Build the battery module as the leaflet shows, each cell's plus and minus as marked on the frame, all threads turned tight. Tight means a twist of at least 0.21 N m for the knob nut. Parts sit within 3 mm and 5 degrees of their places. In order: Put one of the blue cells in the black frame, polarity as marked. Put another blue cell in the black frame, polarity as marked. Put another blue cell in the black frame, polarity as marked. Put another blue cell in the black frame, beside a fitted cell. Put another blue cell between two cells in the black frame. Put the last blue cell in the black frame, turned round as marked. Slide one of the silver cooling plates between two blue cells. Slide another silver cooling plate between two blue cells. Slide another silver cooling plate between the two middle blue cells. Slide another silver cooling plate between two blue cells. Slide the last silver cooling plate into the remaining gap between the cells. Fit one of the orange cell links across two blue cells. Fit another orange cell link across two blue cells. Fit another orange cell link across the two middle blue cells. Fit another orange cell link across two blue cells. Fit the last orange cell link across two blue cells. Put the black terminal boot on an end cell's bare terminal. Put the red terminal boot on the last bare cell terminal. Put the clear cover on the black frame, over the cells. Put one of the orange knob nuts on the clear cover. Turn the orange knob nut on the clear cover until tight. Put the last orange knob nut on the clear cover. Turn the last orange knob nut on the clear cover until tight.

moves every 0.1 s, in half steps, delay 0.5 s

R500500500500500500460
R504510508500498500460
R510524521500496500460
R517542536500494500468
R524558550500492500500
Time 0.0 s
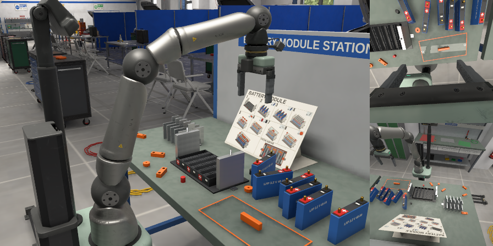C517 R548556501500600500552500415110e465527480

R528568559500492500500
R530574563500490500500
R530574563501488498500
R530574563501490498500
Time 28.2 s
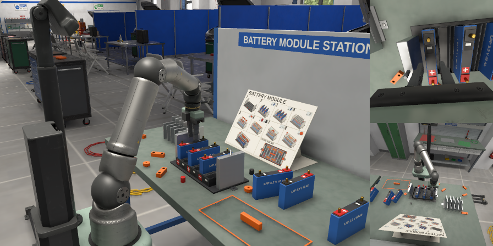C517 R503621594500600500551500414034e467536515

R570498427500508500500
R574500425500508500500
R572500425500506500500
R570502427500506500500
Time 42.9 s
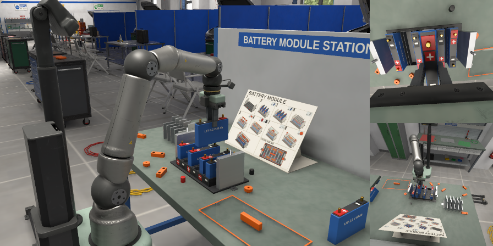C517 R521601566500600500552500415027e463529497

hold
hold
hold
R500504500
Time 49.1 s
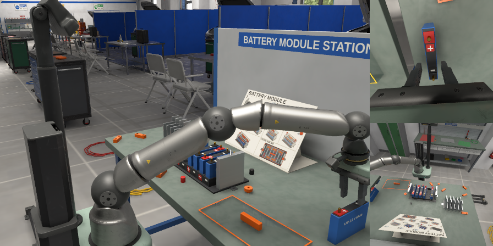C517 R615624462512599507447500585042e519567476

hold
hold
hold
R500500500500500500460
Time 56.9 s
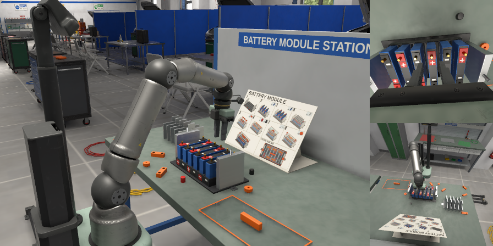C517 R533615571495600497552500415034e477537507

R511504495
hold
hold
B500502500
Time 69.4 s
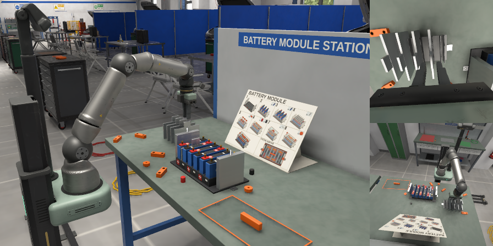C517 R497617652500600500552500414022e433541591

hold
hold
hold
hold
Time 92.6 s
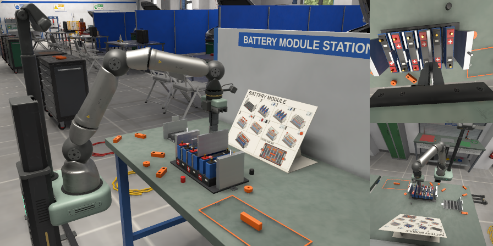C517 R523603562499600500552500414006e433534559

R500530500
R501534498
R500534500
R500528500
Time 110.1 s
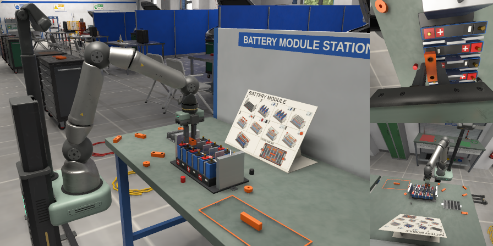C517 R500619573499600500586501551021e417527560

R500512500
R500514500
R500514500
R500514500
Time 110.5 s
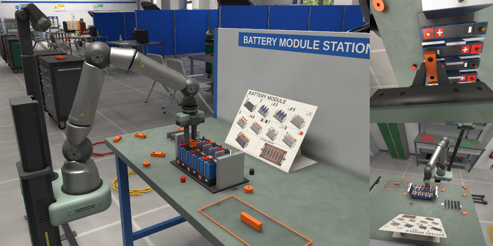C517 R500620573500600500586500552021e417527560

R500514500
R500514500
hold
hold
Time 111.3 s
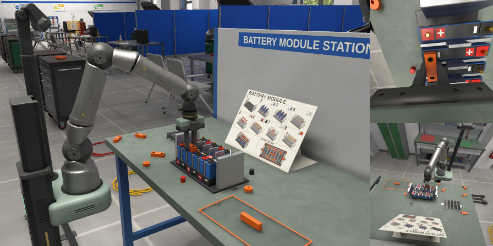C517 R500625573500600500586500552021e419528560

R500496500
R500480500
R497460501
R493446507500496500500
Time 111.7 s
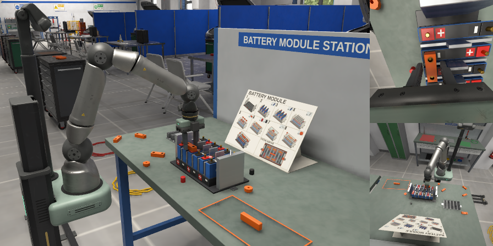C517 R500626573500600500586500552038e419528560

R483440518500490500500
R463454540500480500500
R444476561500468500500
R435498572499464502500
R432510572499462502500
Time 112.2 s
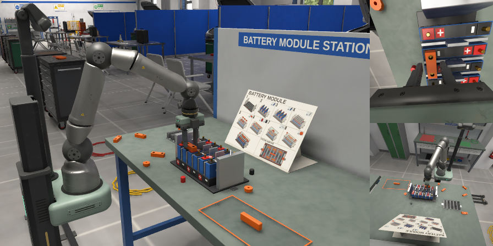C517 R500621573500600500586500552038e417527560

R431520574500462500500
R432526572502462501500
R436536570502464501500
R441546566500466500500
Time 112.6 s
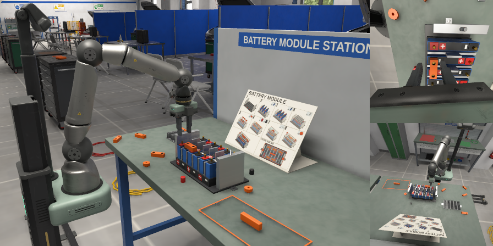C517 R492611582500600500576500564038e408525560

R447560558500470500500
R455574549502476501500
R469578535502482501500
R481572521500490500500
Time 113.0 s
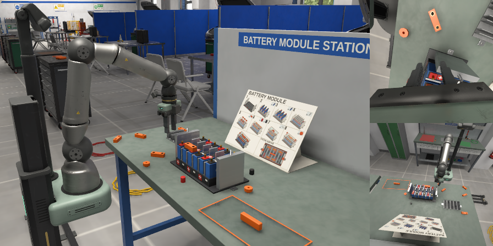C517 R476615598500600500554500584038e401523562

R492556509500496500500
R498538503
R499520502e516504498
hold
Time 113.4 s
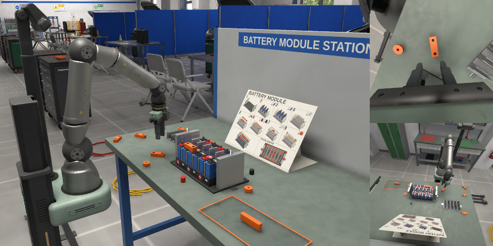C517 R465629611500600500534500594038e402524565

hold
hold
R498518499
R499536497
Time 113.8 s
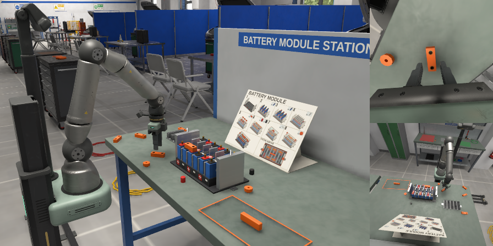C517 R462642614500600500529501596038e410526568

R501538498
R500532500
R500518500
R500506500
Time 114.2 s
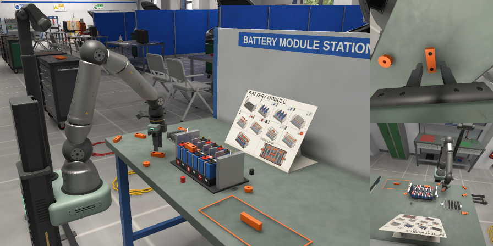C517 R462642614500600500529500596038e410526567

hold
hold
R500500500500500500462
hold
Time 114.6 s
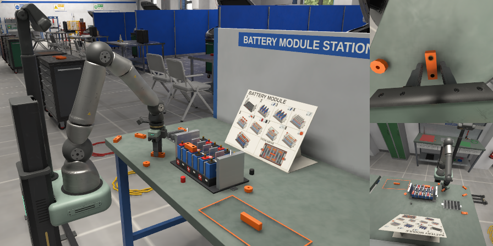C517 R462650614500600500529500596038e416528569

hold
hold
R500496500
R500480500
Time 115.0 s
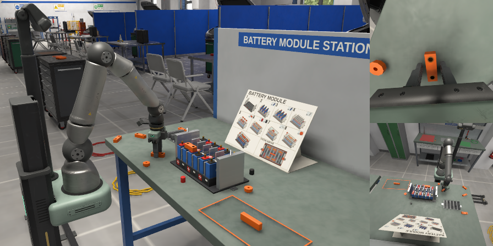C517 R462651614500600500529500596038e416528570

R502460501
R503434499
R504414498
R509406497500504500500
R521406495500508500500
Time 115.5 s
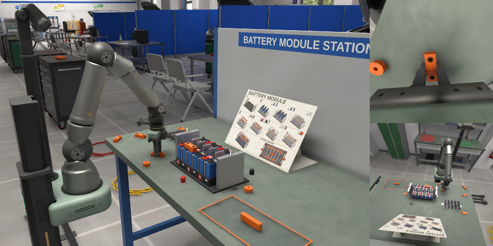C517 R462651614500600500529500596021e416528570

R537410488500514500500
R552420484500520500500
R567436480499524502500
R579450476499528502500
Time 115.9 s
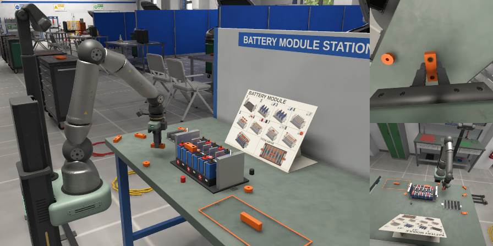C517 R462637614500600500529500596021e407525566

R588468473500534500500
R592482470500536500500
R595492470500536500500
R597500471501536498500
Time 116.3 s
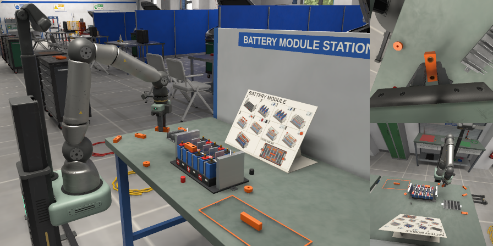C517 R470617611500600500539500592021e401524564

R595510470499536497500
R589520471498534499500
R573532477500526500500
R554542484501520498500
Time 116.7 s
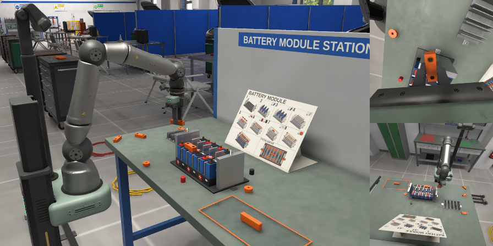C517 R489609605499600500561501579021e412526564

R530540491501512498500
R509532497
R501518498
hold
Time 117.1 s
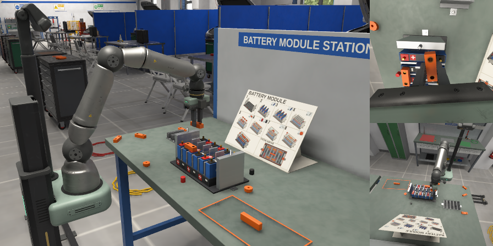C517 R510611599499600500580501560021e429532566

hold
hold
hold
R499504502
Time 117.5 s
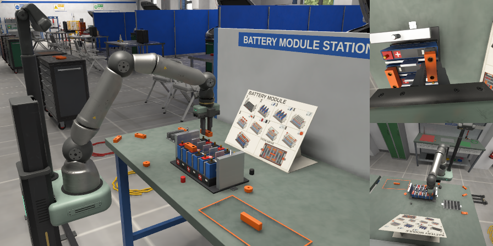C517 R518619596499600500586500552021e436536566

R499510502498500499500
R499512502
R500512500
R500514500
R500516500
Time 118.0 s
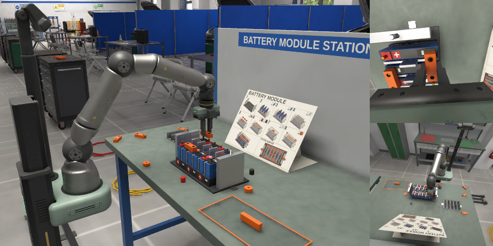C517 R518620596500600500585500552021e436536566

R500516500
R500514500
hold
hold
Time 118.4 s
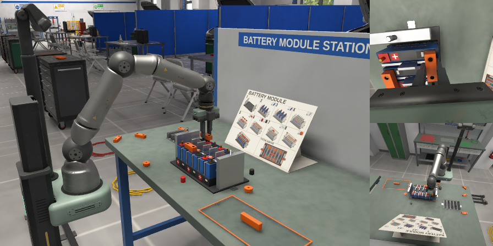C517 R518623596500600500585500552021e437536566

R500504500500500500517
hold
hold
hold
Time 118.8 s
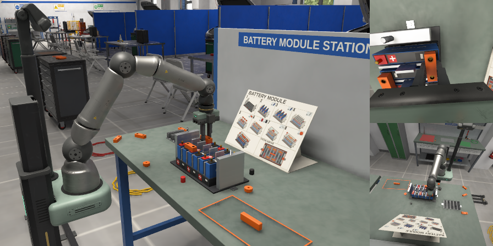C517 R518625596500600500585500552021e437537567

R500488500
R500468500
R497450508
R494444523
R488458550
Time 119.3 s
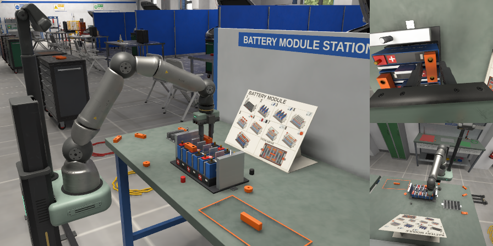C517 R518626596500600500585500552038e438537567

R479484578
R475506599
R473516605
R473520605
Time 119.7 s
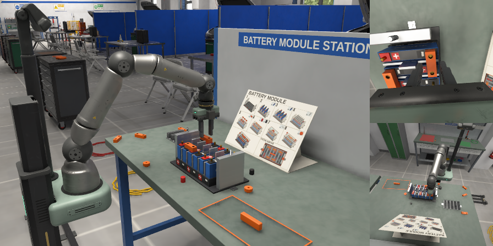C517 R517620597500600500585500552038e436536566

R472520602
R474520603
R473520605
R474520603
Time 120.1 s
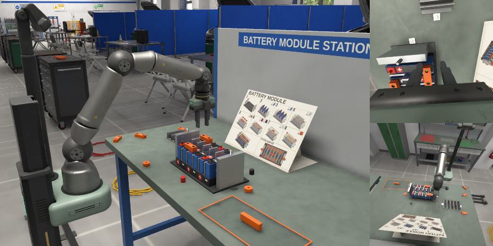C517 R513615613500600500585500552038e435536572

R472520602
R471520604
R473520605
R474520603500498500500
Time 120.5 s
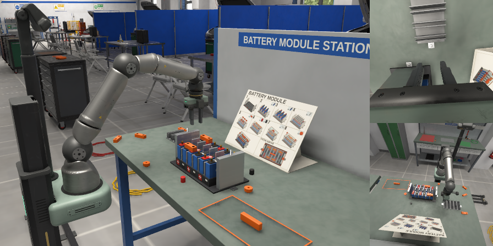C517 R507619636500600500585500552038e438541582

R474520603
R474522603
R472526602
R476538590
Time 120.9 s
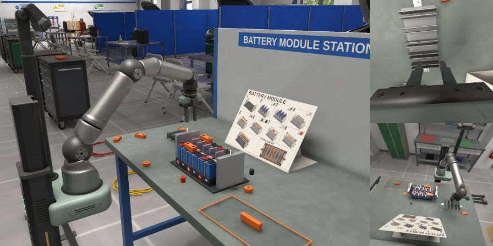C517 R501623660500600500585500552038e441548595

R481554571
R489558548
R494548523
R498528506
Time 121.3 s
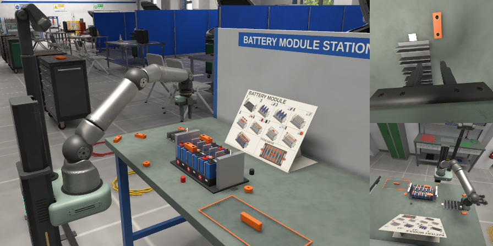C517 R495628683500600499585501553038e442561610

hold
R500502500
hold
hold
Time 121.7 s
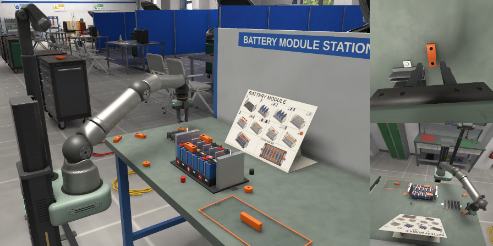C517 R491639699500600499585501553038e442576623

R500518500
R500536500
R500540500
R500532500
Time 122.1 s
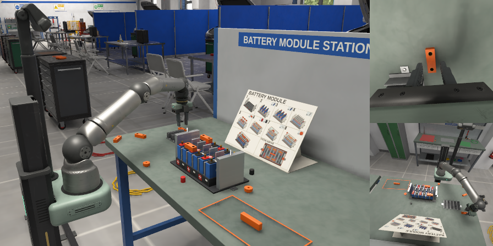C517 R491642700500600500585500553038e442577624

R500518500
hold
hold
R500500500500500500462
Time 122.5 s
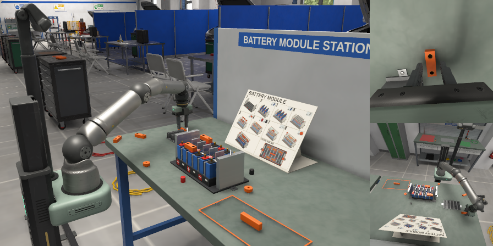C517 R491648700500600500585500553038e443578624

hold
hold
hold
R500498500
R500480500
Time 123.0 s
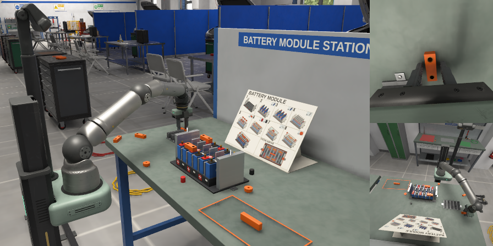C517 R491651700500600500585500553038e443579624

R501454496
R504428483
R511416469
R519426443
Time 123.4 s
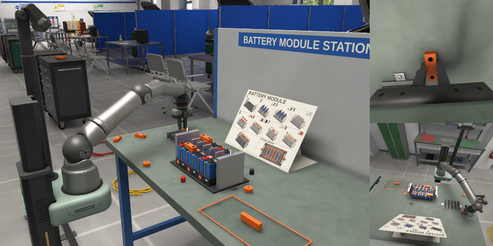C517 R491651700500600500585500553021e443579624

R525444420
R527462405
R530474402
R531478400
